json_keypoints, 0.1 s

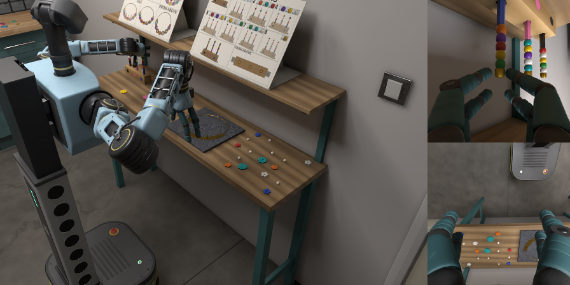R 252 -351 1071, 0 0 -100, 0 100 0, 112, tips 19 -66 131, 19 66 131, -19 66 131, -19 -66 131. L 627 478 974, 68 56 -47, -64 77 -1, 18, tips 18 17 131, 19 -17 131, -19 -18 131, -19 17 131. Base. Camera -314 -1143 1706, 54 61 -58, 75 -66 1
{"right": {"points": [252.6, -351.0, 1190.8, 251.9, -416.4, 1070.6, 252.2, -284.7, 1071.0], "thumb": [18.5, -65.9, 131.1], "index": [18.6, 65.7, 131.2], "middle": [-18.6, 65.7, 131.2], "ring": [-18.6, -65.8, 131.2]}, "left": {"points": [546.4, 409.8, 1030.7, 615.2, 492.2, 973.7, 639.8, 462.9, 973.9], "thumb": [18.2, 17.0, 130.7], "index": [18.6, -17.4, 131.0], "middle": [-18.6, -17.6, 130.7], "ring": [-18.6, 17.0, 131.0]}, "base": [0.0, 0.0, 0.000]}

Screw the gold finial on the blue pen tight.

{"right": {"points": [251.0, -350.6, 1191.5, 250.4, -416.0, 1071.3, 250.8, -284.3, 1071.8], "ring": [-18.6, -65.7, 131.2]}, "left": {"points": [546.9, 407.9, 1030.9, 615.1, 490.1, 974.1, 635.5, 467.5, 974.1], "thumb": [18.1, 13.1, 130.7], "index": [18.6, -12.5, 131.0], "middle": [-18.6, -13.7, 130.7], "ring": [-18.6, 12.1, 131.0]}, "base": [0.0, 0.1, 0.000]}
